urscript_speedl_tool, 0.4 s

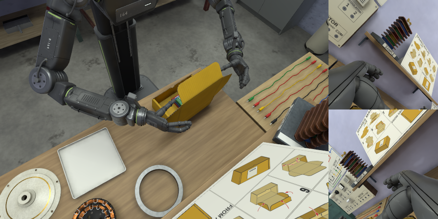R 89 548 289, 88 -1 48, 48 -6 -88, 81, tips 12 -11 103, 18 89 104, 3 90 106, -10 90 102, -24 88 86. L 295 548 452, -67 -1 -75, -75 5 66, 81, tips 13 10 103, 17 -89 104, 4 -89 105, -10 -90 103, -24 -88 86. Base. Camera 778, 5 88 48, 100 -6 0

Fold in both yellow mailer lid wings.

speedl(in_tool([-0.029, -0.030, 0.033, 0.08, 0.00, 0.02]), a=5) # right
rq_move(0) # right
set_thumb([0.000, 0.000, 0.000]) # right
set_index([0.000, 0.000, 0.000]) # right
set_middle([0.000, 0.000, 0.000]) # right
set_ring([0.000, 0.000, 0.000]) # right
set_little([0.000, 0.000, 0.000]) # right
speedl(in_tool([-0.030, 0.029, 0.034, -0.08, -0.01, 0.00]), a=5) # left
rq_move(0) # left
set_thumb([0.000, 0.000, 0.000]) # left
set_index([0.000, 0.000, 0.000]) # left
set_middle([0.000, 0.000, 0.000]) # left
set_ring([0.000, 0.000, 0.000]) # left
set_little([0.000, 0.000, 0.000]) # left
set_base([0.000, 0.000, 0.000])
